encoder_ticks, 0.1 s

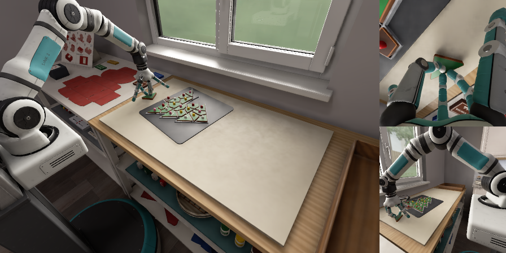R joints -17 47 82 -5 53 -56, 654 162 43, -2 -8 -100, 25 97 -8, 18, tips 0 -17 146, 111 -36 131, 11 15 146, -10 13 147, -111 -36 131. Torso joints 624. Base. Camera 50 -716 613, 56 53 -63, 64 -76 -7
1857,2586,2981,1994,2650,1411,18,0,-17,146,111,-36,131,11,15,146,-10,13,147,-111,-36,131,624,0,0,2048

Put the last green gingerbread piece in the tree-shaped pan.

1858,2591,2981,1994,2644,1412,11,0,-13,147,113,-36,129,8,11,147,-7,10,146,-113,-37,129,624,0,0,2048
